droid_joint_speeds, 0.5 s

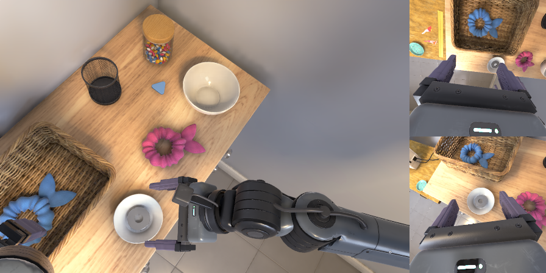R joints -14 -9 -21 95 -2 -42 161, 445 29 143, 59 40 -71, 56 -83 0, 94. L joints 27 2 -18 80 58 -106 140, 566 205 250, 9 -9 -99, 1 -100 9, 94. Torso joints 786. Camera 426 72 717, 6 -37 -93, -81 -57 17

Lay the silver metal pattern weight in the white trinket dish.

done
